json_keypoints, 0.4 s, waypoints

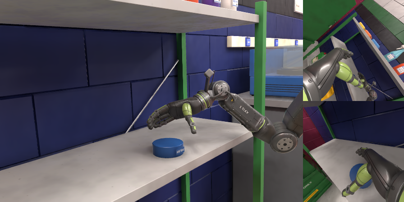R 556 -366 937, 58 54 -62, 74 -66 12, 96, tips 15 -26 115, 21 119 115, 4 121 116, -13 121 113, -28 115 94. L 403 57 1139, 16 -99 6, -99 -16 3, 96, tips 15 12 123, 21 -106 124, 4 -106 125, -13 -107 122, -28 -104 102. Camera 853 382 1151, -30 -94 -15, -95 31 -5
{"right": {"points": [487.1, -429.9, 1010.9, 513.5, -327.1, 930.2, 599.4, -403.9, 943.8], "thumb": [15.1, -26.4, 115.4], "index": [20.9, 119.5, 115.2], "middle": [3.9, 120.7, 116.2], "ring": [-12.5, 120.9, 112.7], "little": [-28.0, 114.9, 94.3]}, "left": {"points": [384.3, 175.7, 1131.8, 346.2, 48.3, 1140.2, 460.7, 66.6, 1137.1], "thumb": [15.0, 11.9, 123.1], "index": [21.1, -105.6, 124.2], "middle": [4.0, -106.2, 125.3], "ring": [-12.6, -106.9, 121.5], "little": [-28.2, -104.4, 102.2]}}

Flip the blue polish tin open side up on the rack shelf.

{"right": {"points": [492.0, -451.8, 1016.9, 506.8, -359.6, 921.8, 590.3, -440.0, 927.7], "thumb": [15.1, -26.7, 115.3], "index": [20.9, 119.3, 115.3], "middle": [4.4, 120.6, 116.4], "ring": [-12.6, 121.3, 112.6], "little": [-28.1, 117.4, 91.7]}, "left": {"points": [384.4, 175.5, 1131.6, 346.2, 48.1, 1140.1, 460.7, 66.4, 1137.0]}}
